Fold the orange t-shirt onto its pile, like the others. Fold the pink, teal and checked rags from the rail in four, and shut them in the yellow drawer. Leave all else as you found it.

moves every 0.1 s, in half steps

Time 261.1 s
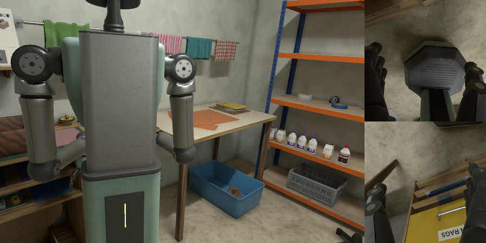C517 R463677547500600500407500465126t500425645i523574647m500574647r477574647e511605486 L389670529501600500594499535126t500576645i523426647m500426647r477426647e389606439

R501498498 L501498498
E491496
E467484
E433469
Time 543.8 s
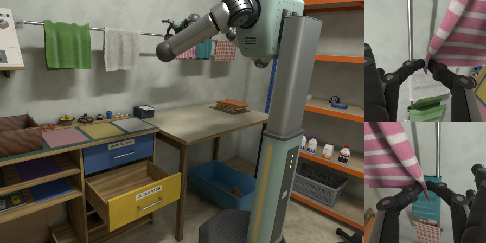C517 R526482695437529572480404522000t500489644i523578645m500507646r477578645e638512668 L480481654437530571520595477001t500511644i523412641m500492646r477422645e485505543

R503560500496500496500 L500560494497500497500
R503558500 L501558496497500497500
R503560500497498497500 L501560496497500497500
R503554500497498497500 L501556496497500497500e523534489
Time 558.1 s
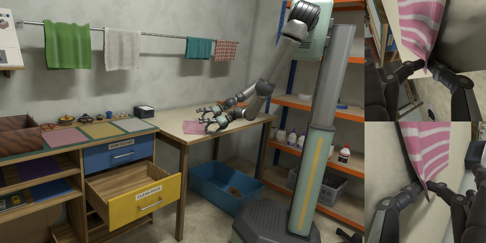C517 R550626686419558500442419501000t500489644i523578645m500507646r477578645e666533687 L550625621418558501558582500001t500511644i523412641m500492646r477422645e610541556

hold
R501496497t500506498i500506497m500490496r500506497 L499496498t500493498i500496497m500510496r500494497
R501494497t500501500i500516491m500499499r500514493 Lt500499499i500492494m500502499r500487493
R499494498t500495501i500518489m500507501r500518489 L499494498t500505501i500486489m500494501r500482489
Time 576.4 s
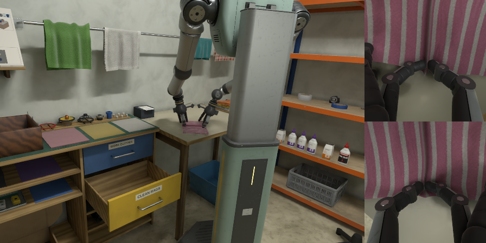C517 R548628654469595496495503600000t500489643i523595636m500506644r477596635e614526604 L515626654528596499506498400000t500512643i523417643m500494644r477412640e505528576

Ri500493505r500494505 L501504494i500504502r500506503
Ri500493504 Li500503501r500507504
Ri500494504r500494504
R501506494r500494504 Li500502501
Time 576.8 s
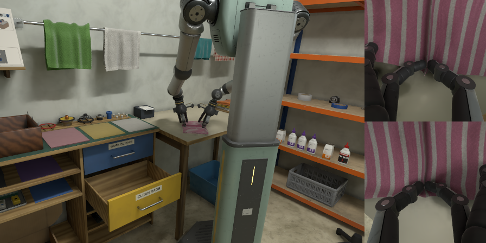C517 R548628654469595496495502600000t500489643i523586641m500506644r477594636e614526604 L514626654528596500506498400000t500512643i523421645m500494644r477413641e505528576

Ri500496502r500494504
R503506495i500498501r500493504 Lr500506503
hold
R503504495i500498501r500493504
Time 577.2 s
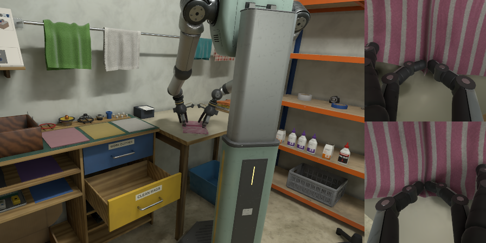C517 R548628654469595497495502600000t500489643i523583643m500506644r477593637e614526603 L514626654528596500506498400000t500512643i523422645m500494644r477413641e505528576

L503504495r500507504
Rt500509496r500493504
Rm500486493
Ri500499500 Lr500506503
Rr500493504
Ri500498500
Ri500497501 Lr500507503
Le483480521
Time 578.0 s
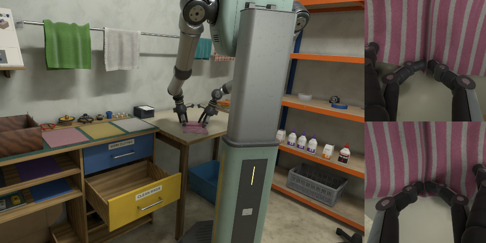C517 R548628654469595497495502600000t500489643i523579645m500506644r477592637e614526603 L515626654528596500506498400000t500512643i523422645m500494644r477414641e505528576

Le473472531
Le471466537
Le477464538
Rr500493504 Le483460541
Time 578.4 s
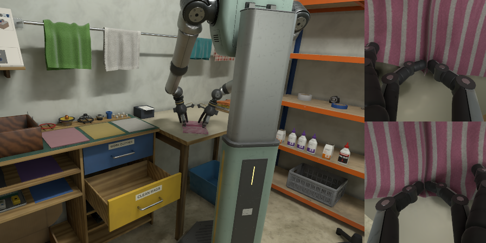C517 R548628654469595497495501600000t500489643i523578645m500506644r477591637e614526603 L515626654528596500506498400000t500512643i523422645m500494644r477415641e499524581

Le488456543
R505494495498500500500 L499494494498500498500r500505503
R505482495500500500500 L499482494501500496500e484498497
R505466497504502501500r500495503 L500466492505502495500r500505503e478514479
